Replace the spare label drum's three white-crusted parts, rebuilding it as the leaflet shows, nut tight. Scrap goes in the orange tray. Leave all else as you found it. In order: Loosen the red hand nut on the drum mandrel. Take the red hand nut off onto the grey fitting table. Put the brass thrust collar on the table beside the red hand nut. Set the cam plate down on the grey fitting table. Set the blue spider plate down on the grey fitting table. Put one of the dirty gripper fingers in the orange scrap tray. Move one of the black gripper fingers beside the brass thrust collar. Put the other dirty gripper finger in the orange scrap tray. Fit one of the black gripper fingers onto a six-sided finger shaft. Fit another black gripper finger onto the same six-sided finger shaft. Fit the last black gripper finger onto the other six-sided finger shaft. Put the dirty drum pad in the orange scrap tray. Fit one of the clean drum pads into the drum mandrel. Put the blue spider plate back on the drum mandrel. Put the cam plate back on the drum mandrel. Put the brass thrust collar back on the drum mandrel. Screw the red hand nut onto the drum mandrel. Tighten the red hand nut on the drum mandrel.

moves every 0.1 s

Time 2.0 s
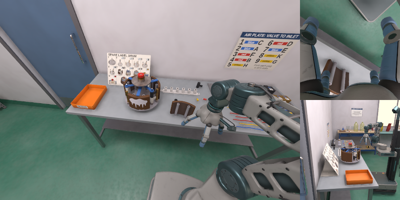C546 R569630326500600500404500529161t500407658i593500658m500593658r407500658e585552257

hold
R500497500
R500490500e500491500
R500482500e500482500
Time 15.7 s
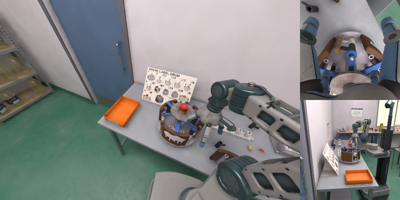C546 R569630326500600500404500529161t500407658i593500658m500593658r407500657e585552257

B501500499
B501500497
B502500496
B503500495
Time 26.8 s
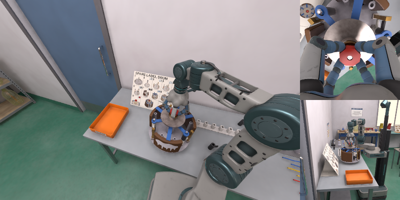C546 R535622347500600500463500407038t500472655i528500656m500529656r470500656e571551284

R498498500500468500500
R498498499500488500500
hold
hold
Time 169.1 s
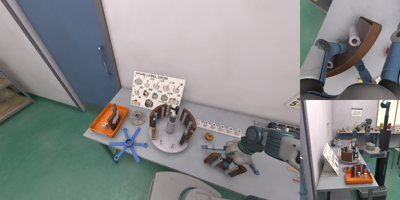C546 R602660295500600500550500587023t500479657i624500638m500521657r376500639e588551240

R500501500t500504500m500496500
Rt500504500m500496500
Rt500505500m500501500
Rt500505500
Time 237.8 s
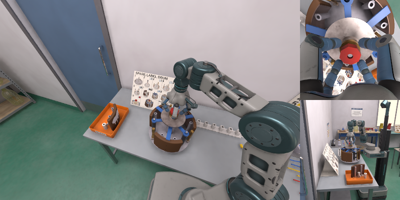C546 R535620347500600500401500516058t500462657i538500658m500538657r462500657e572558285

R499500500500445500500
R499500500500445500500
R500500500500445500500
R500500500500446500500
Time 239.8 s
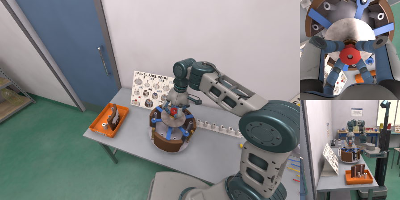C546 R535620347500600500400500491040t500471656i530500657m500530656r471500656e572557285

R499499500500555500500e499503500
R499499500500555500500
R499499500500556500500
R499499500500556500500
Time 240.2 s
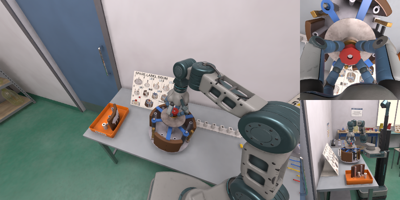C546 R535621347500600500434500575040t500471656i530500657m500530656r470500656e572558285

R499499500500555500500
R500499500500555500500e499503500
R500499501500556500500
R500499501500556500500
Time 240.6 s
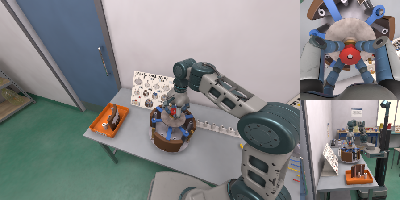C546 R535621347500600500511500599040t500471656i530500657m500530656r470500656e572559285

R500499501500556500500
R500499500500556500500
R500499500500555500500
R500499501500555500500
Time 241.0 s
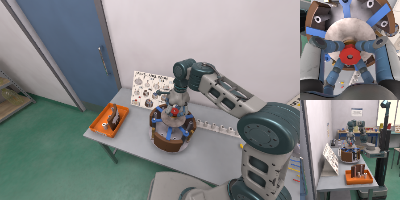C546 R535621347500600500575500567040t500471656i530500657m500530656r470500656e572559285

R500499500500556500500
R500499500500556500500
R500499500500556500500
R500499500500556500500
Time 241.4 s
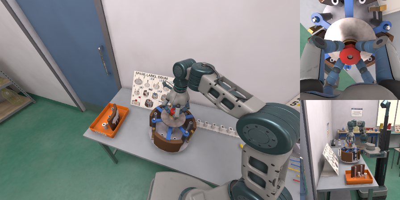C546 R535621347500600500599500490040t500471656i529500657m500530656r470500656e571559285

R500499500500552500500
R500499500500532500500
R500499500500511500500t500516493m501472486
Rm501472486
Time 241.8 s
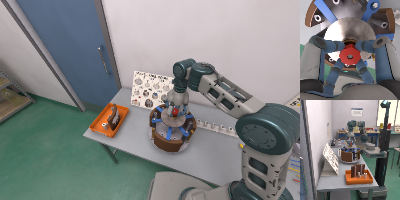C546 R535621347500600500576500435040t500471656i530500657m500530656r470500656e571560285

Rm501472486
Rt500512495i477500489m501478490r521500490
Rt500504498i492500497m500492497r507500497
Rt500499500i501500500m500501500r499500500
Rt500497500i503500500m500503500r497500500
R500499500500496500500t500496500i504500500m500504500r496500500
R500499500500477500500
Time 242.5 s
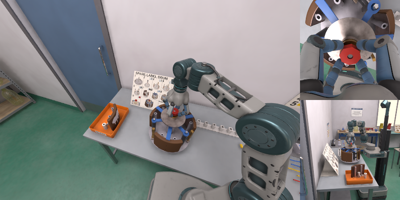C546 R535620347500600500578500437047t500467656i533500657m500533657r467500657e571560285

R500500500500456500500i504500500m500503500r497500500e499503498
R500501500500446500500t500497501i504500500m500503500r497500500
R500500499500444500500t500497501r497500500
R500500501500444500500m500502501r497500501
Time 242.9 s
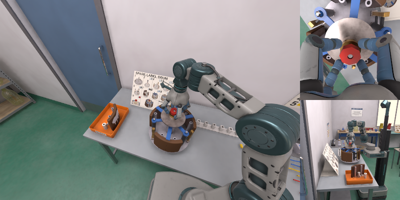C546 R535620347500600500599500516055t500463657i537500657m500537657r463500657e571560284

R500500500500445500500t500498501i501500501
R500500500500445500500m500501501
R501500500500445500500
R500500500500445500500
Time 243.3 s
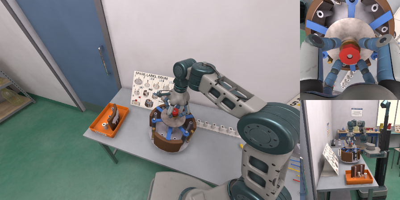C546 R535620347500600500555500583057t500462658i538500658m500538658r462500658e572559285

R500500500500444500500
R500500500500444500500
R500500500500445500500
R500500500500445500500
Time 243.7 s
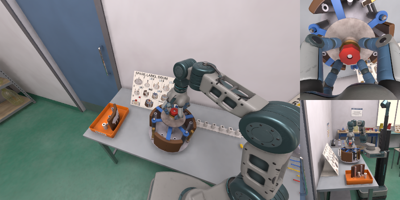C546 R535621347500600500475500597057t500462658i538500658m500538658r461500658e572558285

R500499500500445500500
R500500500500445499500
R500500500500445499500e497503500
R500500500500445500500
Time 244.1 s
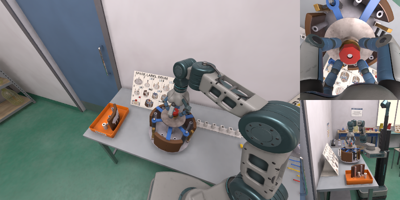C546 R535620347500600500412500547057t500462658i538500658m500538658r461500658e572557285

R500500499500445500500
R500500500500444500500
R499500500500444500500
R500500500500445500500
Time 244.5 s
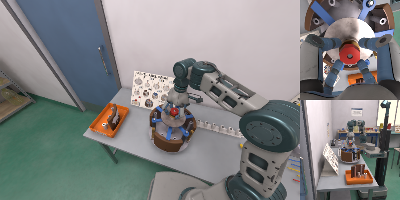C546 R535620347500600500406500466057t500462658i538500658m500538658r461500658e572557285

R500499500500445500500
R500499500501445500500
R500500500501445500500
R500500500500444500500
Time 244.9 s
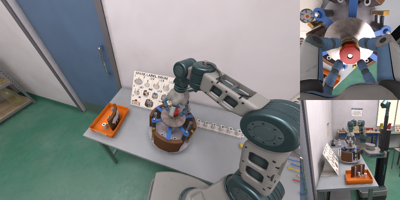C546 R535620347500600500462500408057t500462658i538500658m500538658r461500658e573556285

R500500500500448499500t500506500i493500500m500494500r506500500
R500500500500468500500t500512500i487500500m500487500r512500500
R500500499500488500500t500512500i487500500m500487500r512500500
R500500500t500502499i496500499m500497499r503500499
